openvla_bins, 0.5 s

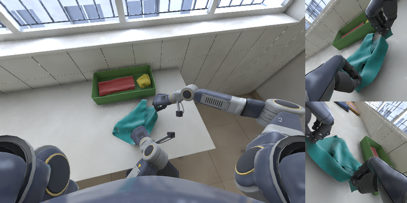R 32 48 687, -13 50 85, -97 -24 0, 0, tips 14 43 123, 21 48 125, 1 52 127, -13 47 121, -27 49 109. L -51 189 611, -5 46 88, 56 75 -36, 0, tips 14 -40 124, 21 -45 124, 5 -51 125, -13 -47 122, -28 -49 110. Base. Head 0 58. Camera 1485, 0 -53 -85

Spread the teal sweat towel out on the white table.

123 96 104 134 121 152 0 128 128 128 128 128 128 128 128 128 128 128 128 128 128 128 100 87 98 152 130 153 0 128 128 128 128 128 128 128 128 128 128 128 128 128 128 128 128 128 128 128 128
